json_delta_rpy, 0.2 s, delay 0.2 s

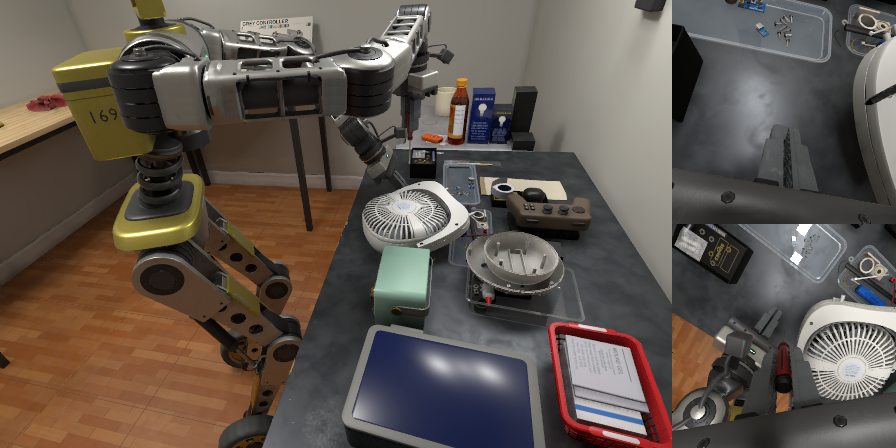R 524 -22 959, 2 3 -100, 35 -93 -3, 14. L 529 7 766, 55 -31 -78, -50 -87 -1, 4. Base. Camera 184 -796 1271, 15 81 -57, 97 -24 -8

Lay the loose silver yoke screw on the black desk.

{"right": {"position": {"x": -4.7, "y": -40.9, "z": -0.3}, "rotation": {"roll": 2.8, "pitch": -0.5, "yaw": -21.2}, "grip": 0.00}, "left": {"position": {"x": 0.4, "y": 0.1, "z": 0.6}, "rotation": {"roll": 1.2, "pitch": 2.4, "yaw": -0.1}, "grip": 0.14}}
